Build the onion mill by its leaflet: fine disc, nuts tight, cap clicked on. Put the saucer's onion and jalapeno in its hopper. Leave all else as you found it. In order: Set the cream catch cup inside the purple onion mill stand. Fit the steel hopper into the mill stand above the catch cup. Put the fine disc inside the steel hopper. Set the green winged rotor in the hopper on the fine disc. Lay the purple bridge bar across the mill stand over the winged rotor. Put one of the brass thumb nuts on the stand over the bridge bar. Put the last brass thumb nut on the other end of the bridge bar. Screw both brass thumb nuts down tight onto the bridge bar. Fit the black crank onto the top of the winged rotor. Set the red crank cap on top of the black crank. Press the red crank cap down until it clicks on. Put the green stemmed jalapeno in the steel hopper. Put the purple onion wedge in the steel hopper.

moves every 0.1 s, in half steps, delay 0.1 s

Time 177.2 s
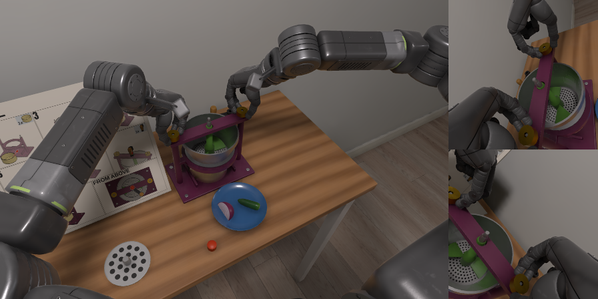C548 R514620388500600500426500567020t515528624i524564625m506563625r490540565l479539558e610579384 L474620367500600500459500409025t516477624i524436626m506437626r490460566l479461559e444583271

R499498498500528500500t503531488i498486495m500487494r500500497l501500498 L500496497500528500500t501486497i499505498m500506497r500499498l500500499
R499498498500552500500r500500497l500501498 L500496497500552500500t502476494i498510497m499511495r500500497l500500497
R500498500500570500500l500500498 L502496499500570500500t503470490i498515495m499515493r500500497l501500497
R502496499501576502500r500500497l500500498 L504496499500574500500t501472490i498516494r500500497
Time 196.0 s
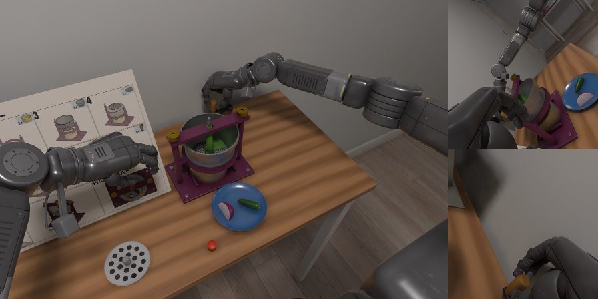C548 R495650430476597509410474535014t515532624i524561625m506561624r490540562l479540555e594603377 L463623339518592534420534451030t515476624i524430626m507430625r490460566l479461560e443594238

R493452469500510500500r500500497l500500498 L594554458474520518500
R492450461500512500500 L594554458474520518500
R488442453500516500500i499493498r500501498l500501498 L594554458477520519500
R487436449500518500500t502514495i499492497m500494498 L591550460478518517500e499508531
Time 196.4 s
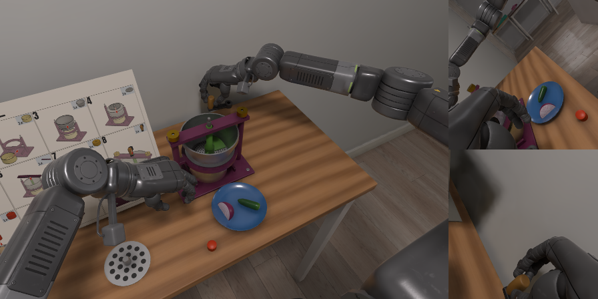C548 R493641424477597511412474541013t515532624i524560625m506560624r490540558l479540553e598598379 L480634330510598516411516458030t515476624i524430626m507430625r490460566l479461560e443595239

R485432443499518498500t502516495i498491497r499501498 L584548464478518515500e499510534
R483428434499520498500r499501499l500501499 L570544469482514512500
R479422425498522501500 L549544479486510508500
R475420415498526501500m500494497r500502499e472458497 L528542488492506506500
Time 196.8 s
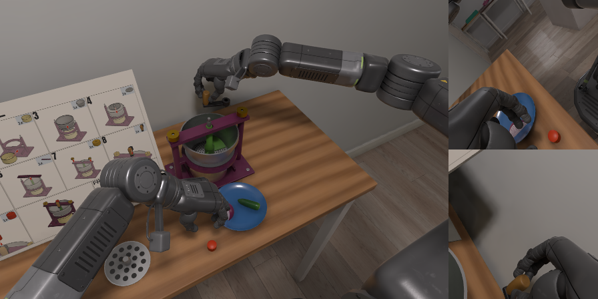C548 R490629413479597514418475552013t515532624i524560625m506560625r490541557l478541551e599592381 L495644323501600502406502466030t515476624i524430626m507430625r490460566l479461560e443597245

R474416406498528501500 L513536494
R473418402499528498500 L505524496
R474424406499526498500 L502512499
R477436416499522498500
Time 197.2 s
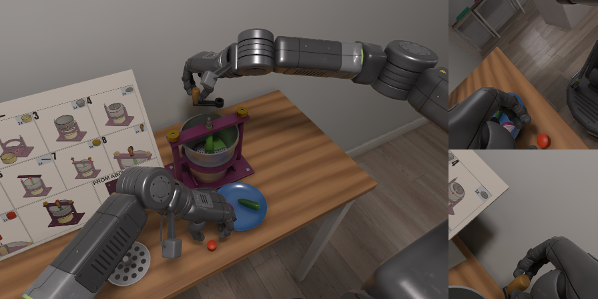C548 R485613396481597517429475565013t515532624i524560625m506560624r490543556l478542551e592584379 L497650322500600500405500468030t515476624i524430626m507430625r490460566l479461560e443600247

R480446427500518500500
R485460440500516500500
R490468452500512500500
R493484465500508500500
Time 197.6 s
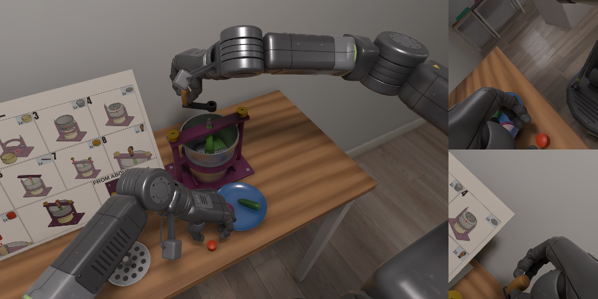C548 R481604383484597519437475574013t515532624i524560625m506560624r490543556l478542551e582578375 L497650322500600500405500468030t515476624i524430626m507430625r490460566l479461560e443600247

R495500478500504500500
R500512490e491498495
R502516496499502498500
R503510498
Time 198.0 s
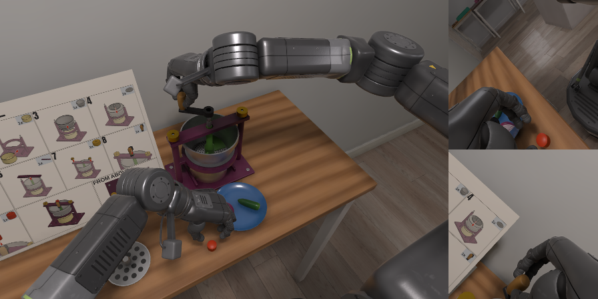C548 R479605379484597519439475576013t515532624i524560625m506560624r490543556l478542551e578577373 L497650322500600500405500468030t515476624i524430626m507430625r490460566l479461560e443600247

hold
hold
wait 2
R503498500497498500500
R501500502495498497500
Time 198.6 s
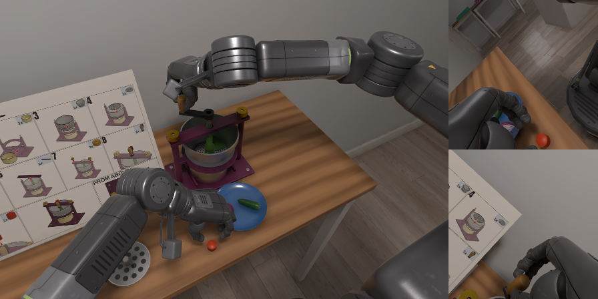C548 R479606379485597519440476576013t515532624i524560625m506560624r490543556l478542551e578577373 L497650322500600500405500468030t515476624i524430626m507430625r490460566l479461560e443600247

R500502500491498495500
R499502498491498495500
R502504499493498495500
R503508500
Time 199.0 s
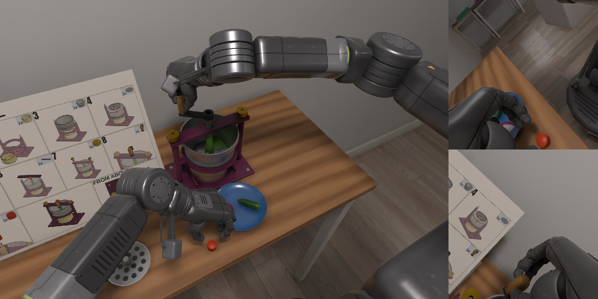C548 R479607379487598514438481576013t515532624i524560625m506560624r490543556l478542551e577577372 L497650322500600500405500468030t515476624i524430626m507430625r490460566l479461560e444600247

R503510500
R503512500
R503512500t502517495m500495499
R504512499
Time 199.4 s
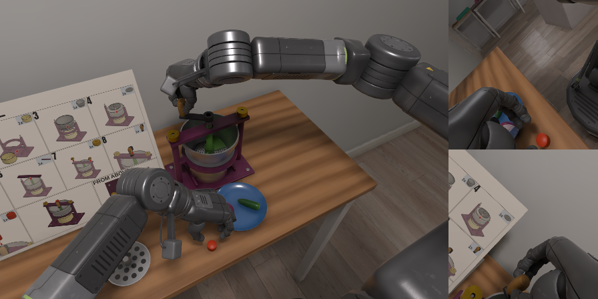C548 R479609379489599513437483576013t515532624i524560625m506560624r490543556l478542551e577578372 L497650322500600500405500468030t515476624i524430626m507430625r490460566l479461560e444600247

R503510498
R503510498
R502508499
R503510500
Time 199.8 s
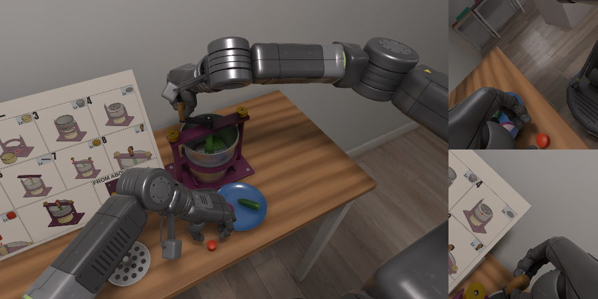C548 R479611379489599513437483576013t515533624i524560625m506561625r490543556l478542551e577579372 L497650322500600500405500468030t515476624i524430626m507430625r490460566l479461560e444600247

R503508500
hold
hold
hold
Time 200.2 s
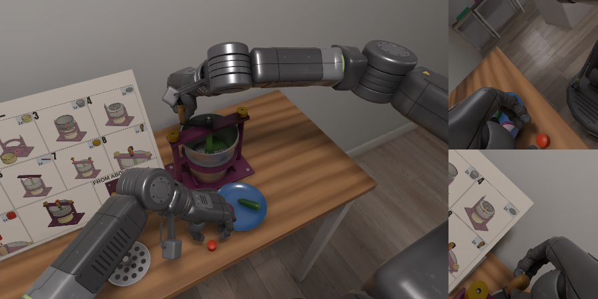C548 R479613379489599513437483576013t515533624i524561625m506561625r490543556l478542551e577581372 L497650322500600500405500468030t515476624i524430626m507430625r490460566l479461560e444600247

hold
Rt501510497i499493498m500496498 L503506500
R503498500500502500500t500502500i500498500m500499500 L504516499
Rt500499500i500501500m500501500 L504528499
R504498499498504501500t500499500i500502500m500502500 L504534499
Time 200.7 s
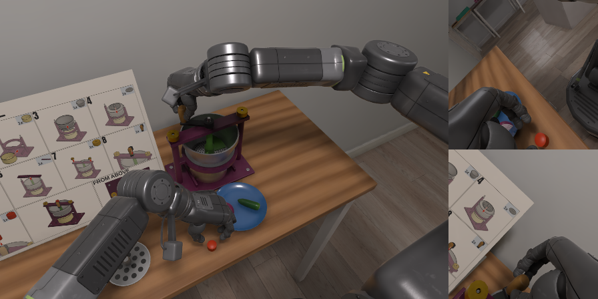C548 R479613379489599513438483577015t515531625i524561626m506561625r490543556l478542551e577581372 L497653322500600500405500468030t515476624i524430626m507430625r490460566l479461560e444600247

R503492498t500499500i500502500m500502500 L503538500
R503484498t500498500i500502500m500503500 L502536499t500498500i500503500m500503500
R502464499501498502500t500494500i500506500m500506500r500499502l500499501 L502532499t500496500i500506500m500505500
R506446501503496500500t500492500i500508500m500508500r500497503l500500503 L502524499t500496500i500506500m500505500
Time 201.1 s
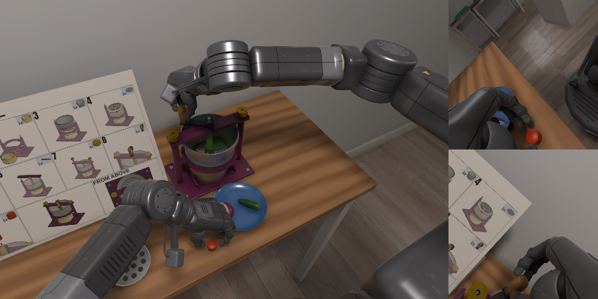C548 R479612379489599512439483578020t515529625i524564626m506564625r490543556l478542551e577580372 L497660322500600500405500468028t515475624i524432626m507432625r490460566l479461560e444603247

R514438504503494500500r500498506l500499503 L504514499t500496500i500506500m500505500
R526446510504490502500r500499504l501498505e524470514 Lt500496500i500506500m500505500
R549466520508482504500l501498504 Lt500496500i500506500m500505500
R572484529512474506500r500500502l500500503 L502498499500500500500t500501500i500501500m500505500
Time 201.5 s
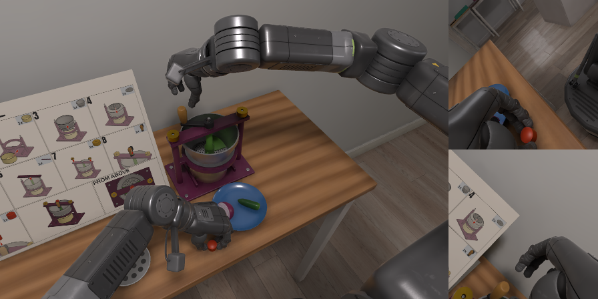C548 R482602380487598514435481574034t515522625i524571626m506571625r490540562l478540556e579575373 L497663322500600500405500468017t515471624i524439626m507439625r490460566l479461560e445604247

R592496539513468507500r500500502l500500502 Lm500506500
R602500544516466508500r500500502l500500502 Lt500493498i499505498m500502498r500500499
R603500546516464508500r500500502e641522533 Lt501485497i499508498m499502498r500500497l500500498
R602500544516464508500r500500502e641518520 Lt501488497i499506498l501500497
